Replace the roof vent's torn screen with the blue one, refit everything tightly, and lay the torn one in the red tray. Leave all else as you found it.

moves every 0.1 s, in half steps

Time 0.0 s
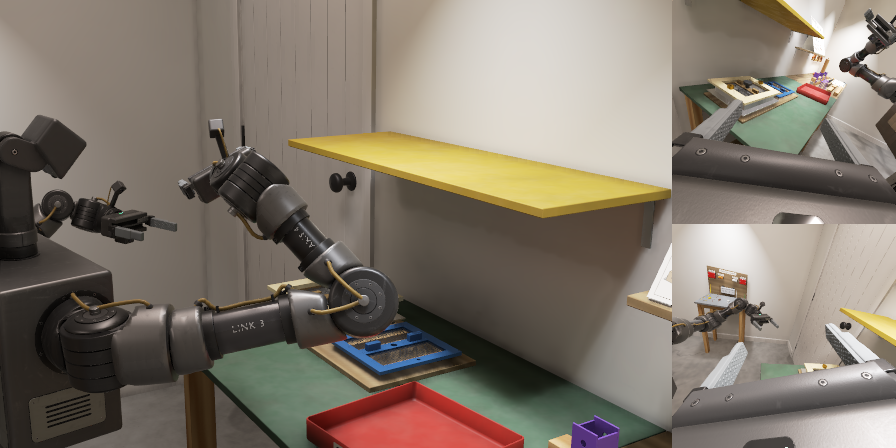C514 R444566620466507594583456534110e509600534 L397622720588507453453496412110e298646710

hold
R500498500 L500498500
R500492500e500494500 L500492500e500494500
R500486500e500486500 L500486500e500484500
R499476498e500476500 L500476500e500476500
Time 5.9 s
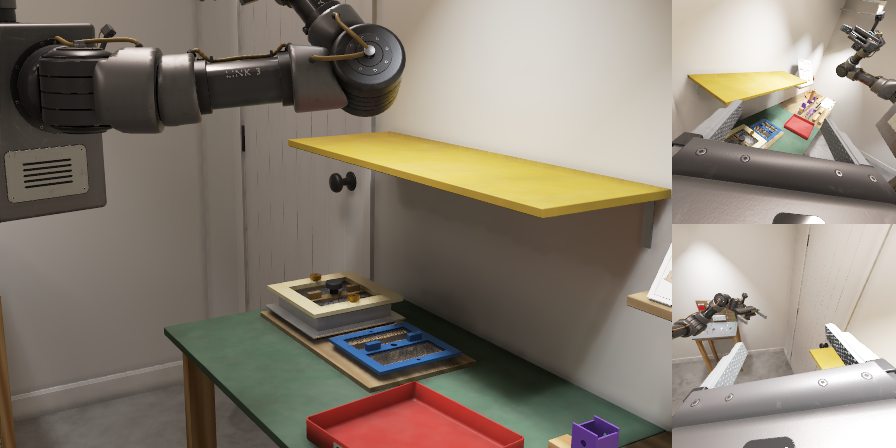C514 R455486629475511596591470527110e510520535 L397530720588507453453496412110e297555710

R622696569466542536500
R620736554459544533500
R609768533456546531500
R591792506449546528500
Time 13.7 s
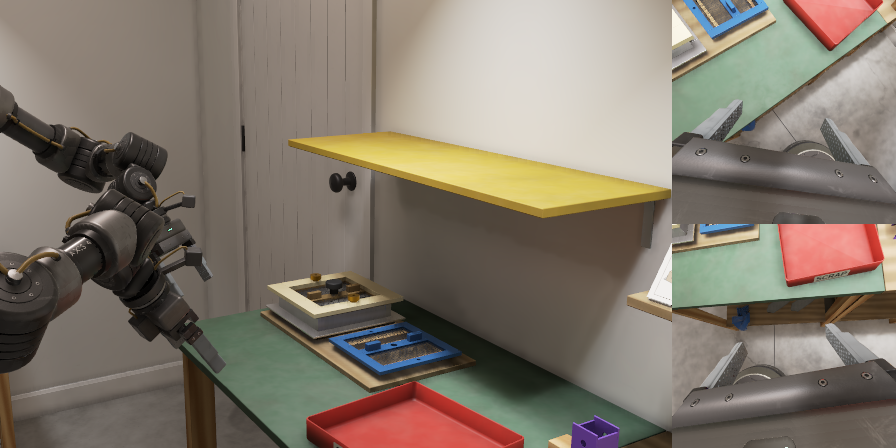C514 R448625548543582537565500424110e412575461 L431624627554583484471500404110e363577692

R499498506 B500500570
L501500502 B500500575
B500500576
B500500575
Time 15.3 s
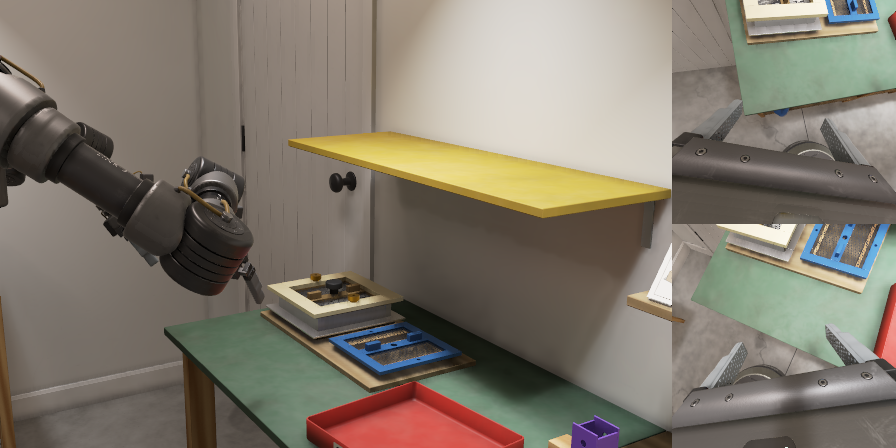C514 R455624616524582551591500458110e459575521 L407624680556583508513500401110e318577711

B565500500
B569500500
B571500500
B570500499
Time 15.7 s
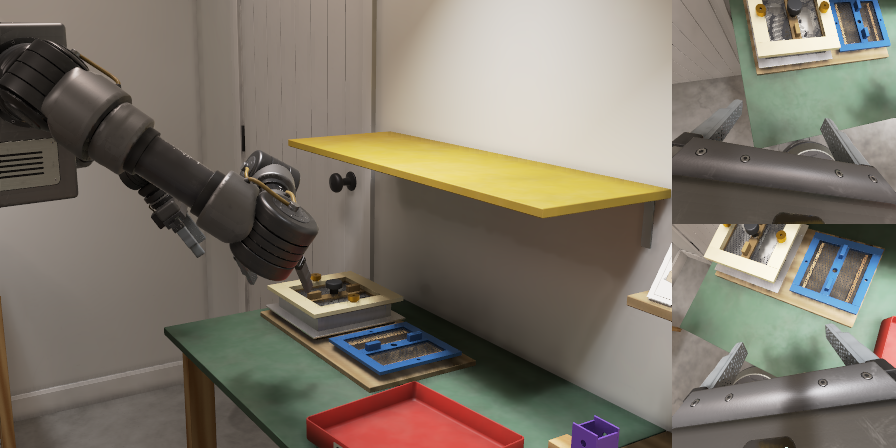C514 R477624632524582551591500458110e481575538 L429624697556583508513500401110e340577727

B566500499
B559500500
B553500500
B543500500
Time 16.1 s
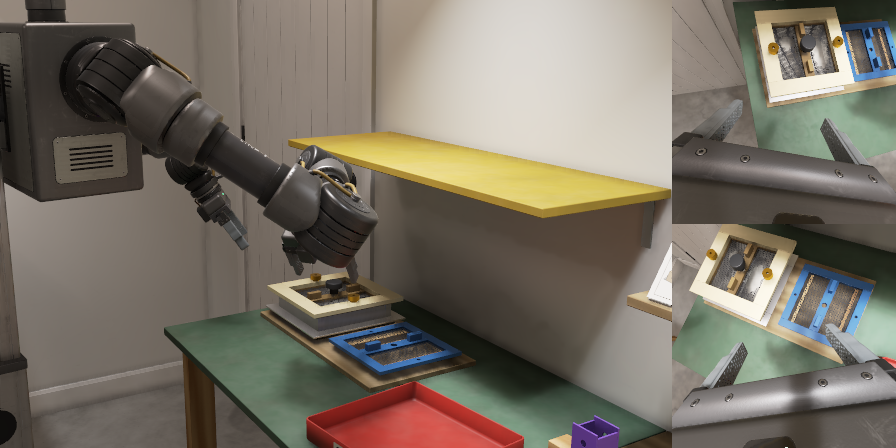C514 R498625647524583551591500458110e501575553 L450625712556583507513500401110e361577742

B533500500
B523500500
hold
hold
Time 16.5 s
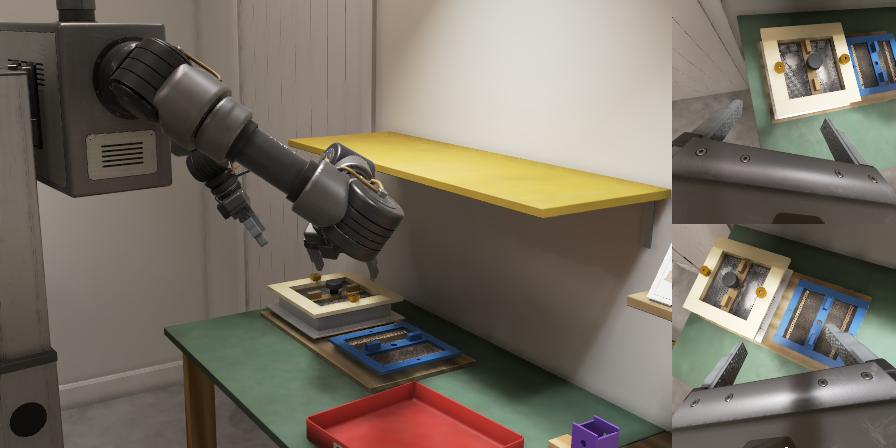C514 R506625653524583551591500458110e509575559 L459625718556583507513500401110e369577749

hold
hold
hold
hold
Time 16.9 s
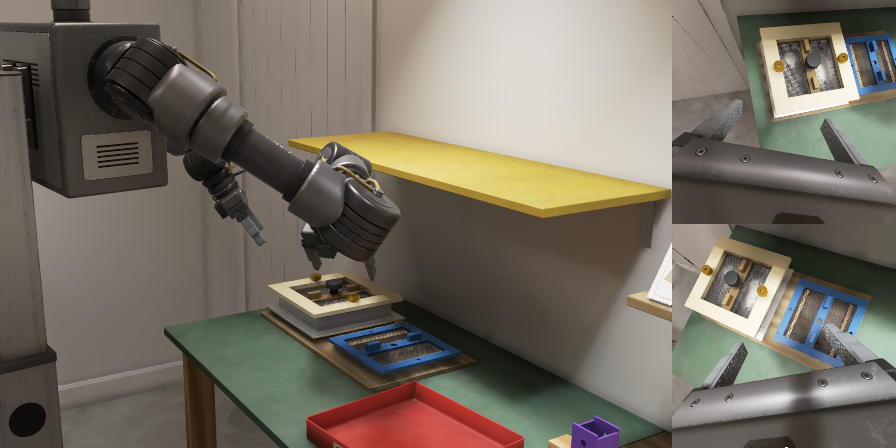C514 R505624652524582551591500458110e509575558 L457624717556583507513500401110e369577748

hold
hold
hold
R493506514505494497460 L518508495500502500460
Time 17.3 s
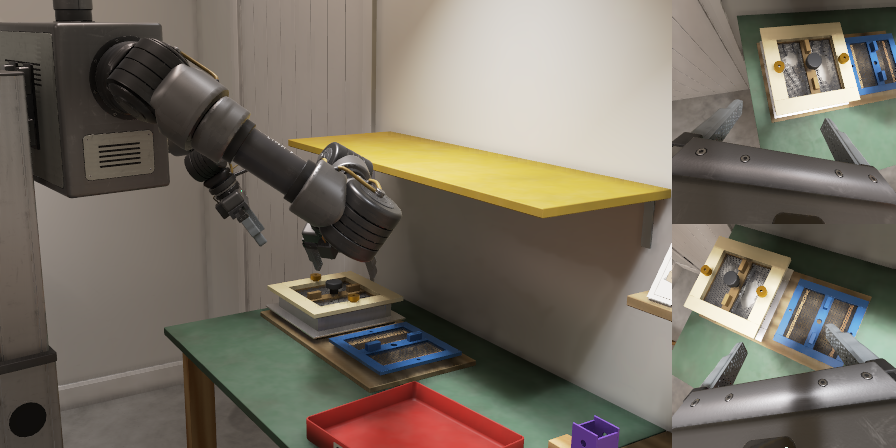C514 R505625653524583551591500458110e509575558 L458624718556583507513500401110e369577748

R485516533511488495460 L541522490499504503460
R478526554519480493460 L567536486500506504460
R474530564525476491460 L582540481500508504460
R470532572530472491460 L593546479500510504468
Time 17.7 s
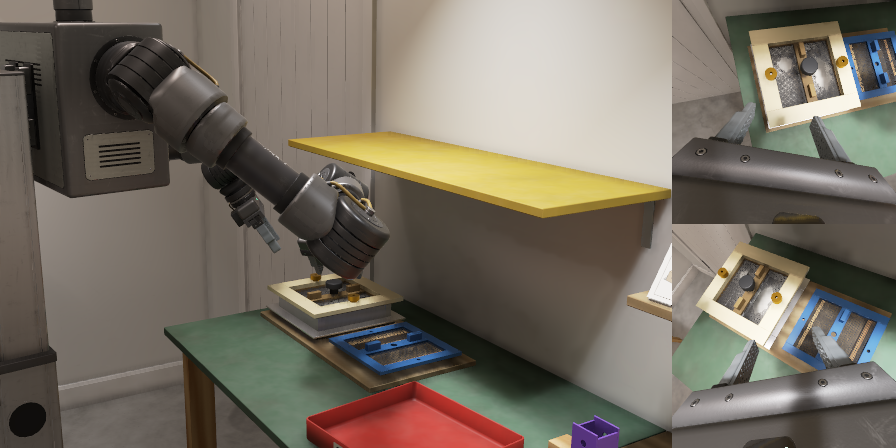C514 R502629661521576562595500468070e503583556 L468630715554584505509500400070e377580744

R467532575531472492460 L598548475500510504500
R465534579533472493460 L601550476500510504500
R464534578533472493460 L600550479500510504500
R465534575535470495470 L590544481499510503500
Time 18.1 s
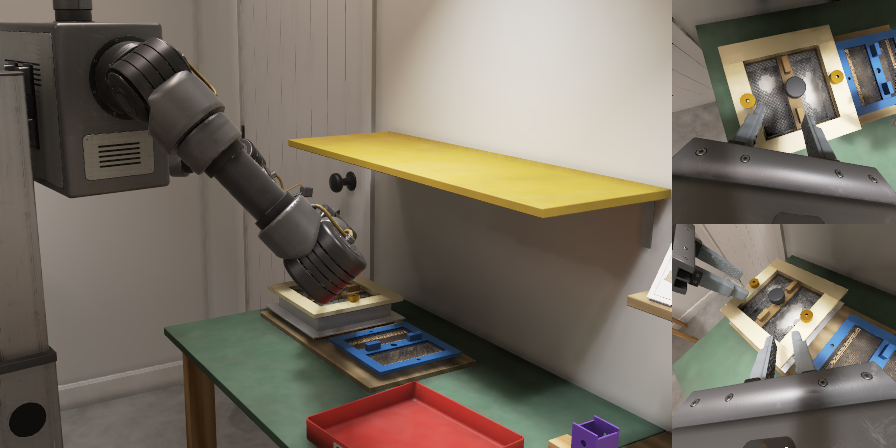C514 R495635676511561578599500486015e495592557 L487640711551586502503501400052e393581735

R463532576533470496500 L578538481499508503500
R464530570531472499500 L558528487499506503500
R469524563526476500500 L540518491
R477518546520482502500 L519508497500502500500
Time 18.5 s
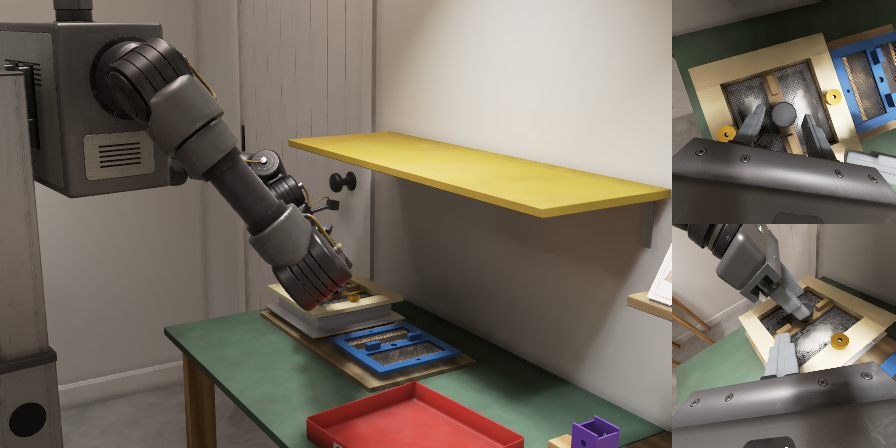C514 R489641689496545589600500505000e490597565 L499646708550587499498500400052e404580728

R483512530514488500500 L508504497
R490506514
R494502506
hold
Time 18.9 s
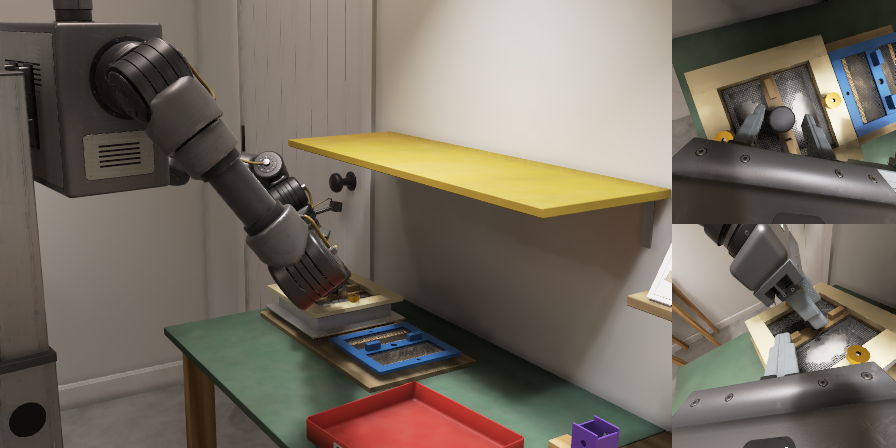C514 R486643693491539592599500510000e488598569 L501646708550587499498500400052e405580727

hold
hold
R500500500
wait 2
R498512515 L497514499
R496522531 L497530499
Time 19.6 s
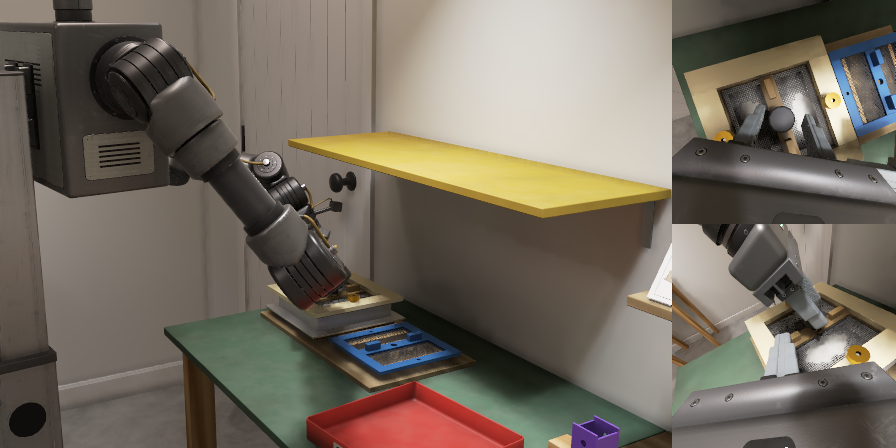C514 R486643694491539592600500510000e488599570 L500647708550587499498500400052e405580727

R495528541 L497536499
R496528538 L498526501
R496526527 L498514501
R498520511
